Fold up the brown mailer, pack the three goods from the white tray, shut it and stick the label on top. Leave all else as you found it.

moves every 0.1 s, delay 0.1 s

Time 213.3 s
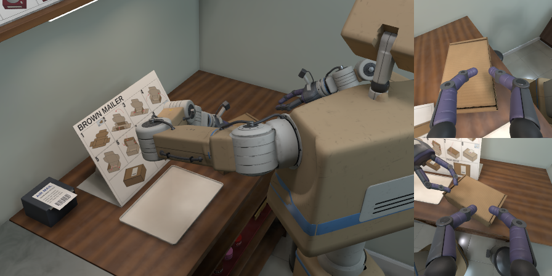C536 R559708592424557529535498594022t500480646i500519646e663680554 L519725576562558554559511420020t500519646i500482647e465668485

L463495474509502486500
L453494467511503483500
L450495465512502481500
L447495464514500480500
L447494463514498480500
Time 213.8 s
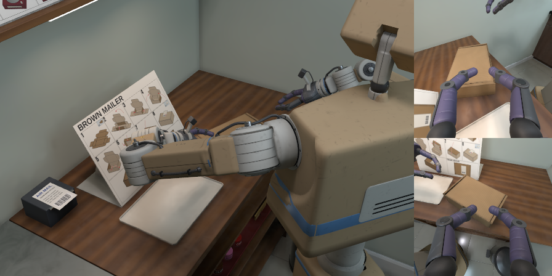C536 R558707592424558529535498594022t500480646i500519646e663680555 L498722562575529560560509420020t500519646i500482647e458673468

L447494460515496479500
L448494457515493479500
L452495457514489481500
L455495456514485483500
L459496456512481485500
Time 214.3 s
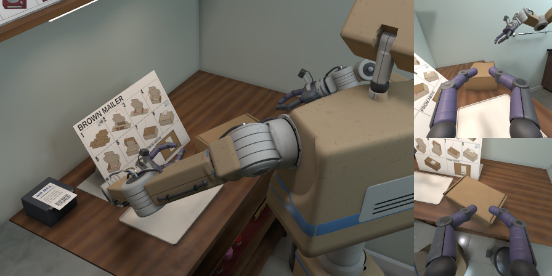C536 R558707592424558529535498594022t500480646i500519646e663680555 L470718540568486572573506432020t500519646i500482647e461685455

L464497459510477487500
L467497460508473490500
L471498462505471493500
L474499465501468497500
L476501468497467500500e539513447
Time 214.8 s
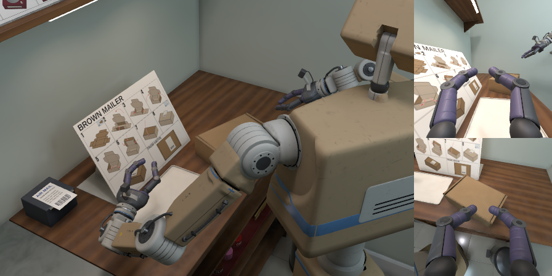C536 R558707591424558529535498594022t500480646i500519646e663680555 L450717520525466591596498472020t500519646i500482647e472697429

L477503471493467504500
L477504474490467508500
L477507479487470512500
L476510482483472515500
L475513486479474519500
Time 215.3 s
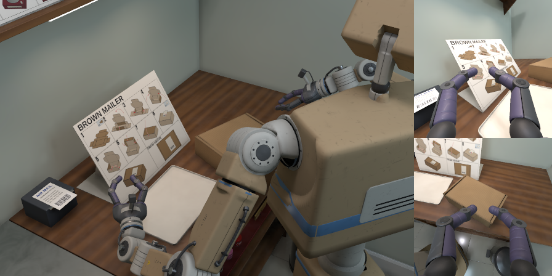C536 R558707592424558529535498594022t500480646i500519646e663680555 L436721507474484595595515528020t500519646i500482647e489699406

L475514490477477522500
L473516492475480525500
L471518494473483528500
L470519497472486529500
L470518498474488530500
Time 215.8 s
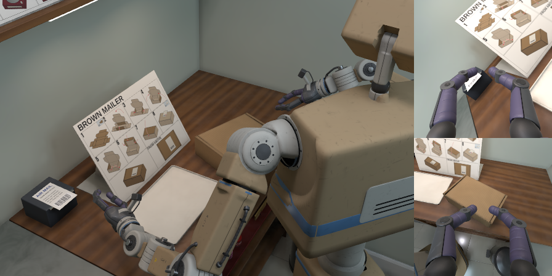C536 R558707592424558529535498594022t500480646i500519646e663680555 L420731502443505582561569539020t500519646i500482647e490698404

L471518499476491530500
L472518500477492530500
L474517500479494529500
L476515501482495525500
L481507503489497514500
